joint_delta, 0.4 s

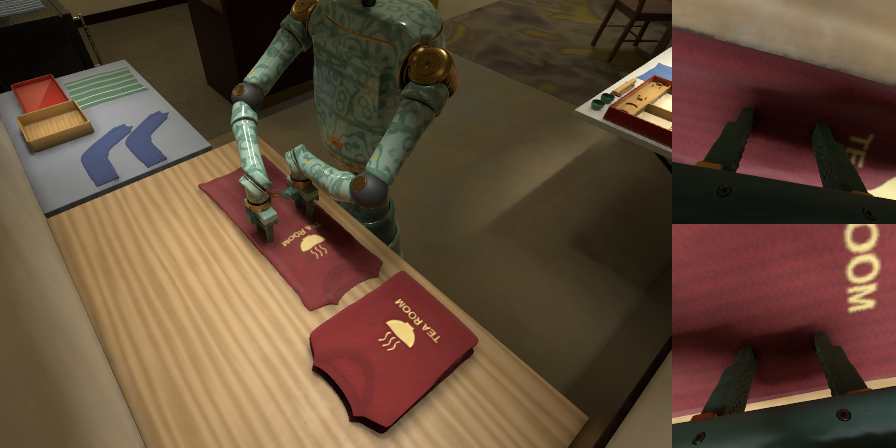R joints 62 3 -95 63 87 -85 -89, 444 7 19, 1 0 -100, 2 100 0, 55. L joints 55 13 -100 99 77 -94 121, 288 4 20, -1 -1 -100, 1 100 -1, 55. Torso joints 419. Base. Camera 810 786 949, -44 -52 -73, -77 64 0

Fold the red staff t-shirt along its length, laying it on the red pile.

R495496500487496507490500 L494499500488493509490500 B500500500
